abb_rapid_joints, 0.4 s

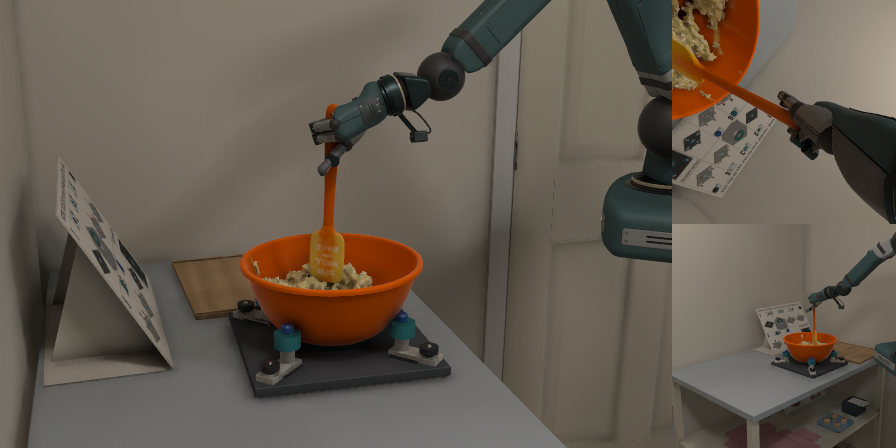R joints -36 18 115 -25 -85, 599 349 343, 95 -5 -30, 2 99 -12, 0, tips 65 96 79, 23 46 57, 5 45 53. Torso joints 712. Base. Camera 29 1611 606, 36 -89 -28, -93 -38 0
MoveAbsJ [-35.8,17.8,115.1,-24.8,-84.9], vmax, fine, tool0;
g_MoveTo 0.0;
Set_thumb [65.2,95.9,79.0];
Set_index [22.8,46.2,56.9];
Set_middle [5.1,44.5,52.8];
Set_torso [712.3];
Set_base [0.0,0.0,0.0];

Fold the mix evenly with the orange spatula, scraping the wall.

MoveAbsJ [-35.8,17.7,115.1,-24.7,-85.0], vmax, fine, tool0;
Set_thumb [64.2,95.9,79.3];
Set_index [22.9,48.3,55.1];
Set_middle [4.9,47.6,51.8];
